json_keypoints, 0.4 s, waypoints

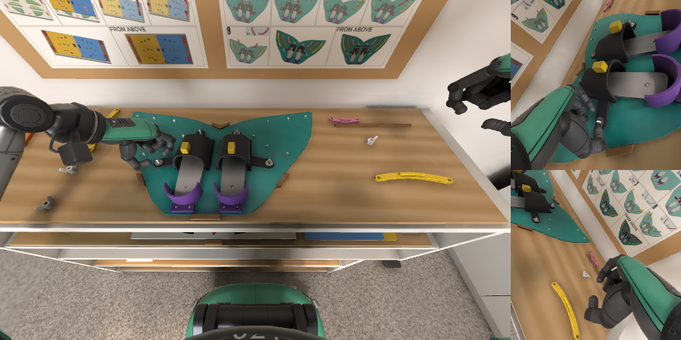R 413 -351 180, 0 1 -100, 85 52 0, 14, tips 17 26 107, 17 68 108, 7 43 74, -10 40 66, -21 39 59. L 450 236 29, 0 1 -100, -71 71 0, 15, tips 17 -26 106, 17 -69 108, 6 -43 73, -9 -39 64, -21 -39 58. Base. Head 0 43. Camera 172 0 386, 57 0 -82, 0 -100 0
{"right": {"points": [413.4, -351.9, 299.6, 398.4, -360.0, 179.6, 427.4, -342.1, 179.6], "thumb": [17.2, 26.5, 106.8], "index": [17.1, 68.0, 107.9], "middle": [6.6, 43.1, 74.4], "ring": [-10.1, 39.8, 66.0], "little": [-21.4, 39.3, 59.2]}, "left": {"points": [449.6, 235.1, 148.8, 437.5, 248.1, 28.9, 462.1, 223.5, 28.7], "thumb": [16.8, -26.5, 106.2], "index": [17.1, -69.4, 107.9], "middle": [6.3, -43.3, 73.4], "ring": [-9.5, -39.4, 63.6], "little": [-21.2, -38.6, 58.4]}, "base": [0.0, 0.0, 0.000], "head": [0.000, 0.748]}

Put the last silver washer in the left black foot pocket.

{"right": {"points": [413.3, -351.9, 299.6, 398.3, -360.0, 179.6, 427.4, -342.1, 179.6], "thumb": [17.2, 25.5, 106.9], "index": [17.5, 68.6, 108.0], "middle": [6.6, 43.1, 74.5], "ring": [-10.2, 39.7, 66.0], "little": [-21.1, 39.3, 59.1]}, "left": {"points": [450.0, 297.2, 176.4, 436.7, 309.1, 56.5, 464.1, 286.8, 56.4], "thumb": [16.8, -25.5, 106.2], "index": [17.2, -68.4, 107.9], "middle": [6.3, -43.3, 73.7], "ring": [-10.4, -40.5, 65.6], "little": [-20.9, -39.2, 59.5]}, "head": [0.000, 0.746]}
